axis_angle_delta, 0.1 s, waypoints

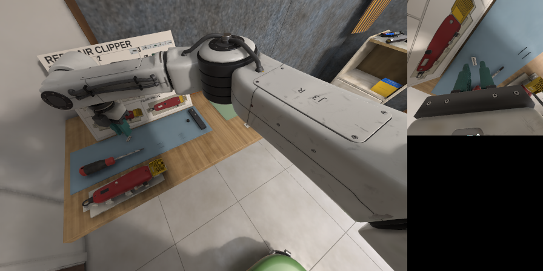R 915 277 906, -1 0 -100, -63 -78 0, 23. Base. Head -28 54. Camera 507 161 1307, 51 -27 -81, -47 -88 0

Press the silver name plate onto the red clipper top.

position: 0.1 0.1 -0.9; rotation: -0.23 -0.87 0.44 0.5
base: 0.0 0.0 0.0
